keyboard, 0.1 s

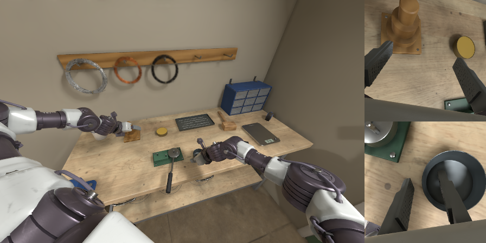R 72 626 442, -41 81 41, 71 0 71, 40. L -323 510 568, 10 73 68, 98 -18 4, 104. Camera 642, 0 61 79, 100 0 0

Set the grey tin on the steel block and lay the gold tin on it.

R> x40
